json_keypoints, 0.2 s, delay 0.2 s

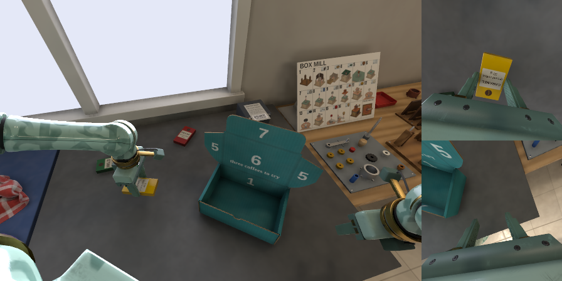R 432 -192 151, 24 12 -96, 50 -87 1, 57. L 352 384 71, 0 1 -100, -94 -34 0, 54. Base. Head 25 46. Camera 128 34 630, 63 29 -72, 42 -91 0
{"right": {"points": [403.2, -207.4, 266.4, 412.4, -158.9, 150.3, 450.8, -226.0, 151.1]}, "left": {"points": [352.0, 383.2, 190.6, 317.3, 371.4, 70.4, 387.2, 396.3, 70.7]}, "base": [0.0, 0.0, 0.000], "head": [0.429, 0.801]}

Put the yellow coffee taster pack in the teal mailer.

{"right": {"points": [403.2, -207.5, 266.3, 412.4, -159.0, 150.3, 450.8, -226.1, 151.1]}, "left": {"points": [374.8, 300.8, 237.0, 343.1, 284.3, 116.8, 407.0, 318.7, 117.2]}, "base": [0.1, 0.0, 0.000]}
